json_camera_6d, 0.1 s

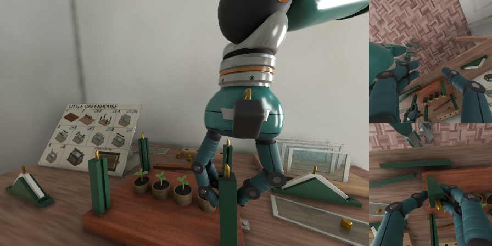R 68 101 176, -3 99 16, -95 -8 30, 9, tips 0 -11 142, 12 22 146, -12 8 144. L -314 -65 -5, 0 99 13, -60 -11 79, 45, tips 0 32 146, 12 -31 147, -12 -31 147. Base. Head -22 8. Camera 247, 0 -99 -14
{"right": {"position": [0.068, 0.101, 0.176], "rotation": [-0.309, 0.148, -0.940, -0.951, -0.077, 0.300], "gripper": 0.009, "thumb": [0.000, -0.011, 0.142], "index": [0.012, 0.022, 0.146], "middle": [-0.012, 0.008, 0.144]}, "left": {"position": [-0.314, -0.065, -0.005], "rotation": [-0.802, 0.080, -0.593, -0.598, -0.108, 0.794], "gripper": 0.045, "thumb": [0.000, 0.032, 0.146], "index": [0.012, -0.031, 0.147], "middle": [-0.012, -0.031, 0.147]}, "base": [0.000, 0.000, 0.000], "head": [-0.382, 0.140]}

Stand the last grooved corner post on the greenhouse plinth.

{"right": {"position": [0.068, 0.102, 0.176], "rotation": [-0.302, 0.149, -0.942, -0.953, -0.074, 0.294], "gripper": 0.010, "thumb": [0.000, -0.013, 0.142], "index": [0.012, 0.023, 0.146], "middle": [-0.012, 0.008, 0.143]}, "left": {"position": [-0.314, -0.065, -0.005], "rotation": [-0.801, 0.080, -0.593, -0.598, -0.108, 0.794], "gripper": 0.045, "thumb": [0.000, 0.032, 0.146], "index": [0.012, -0.031, 0.147], "middle": [-0.012, -0.031, 0.147]}, "base": [0.000, 0.000, 0.000], "head": [-0.382, 0.140]}
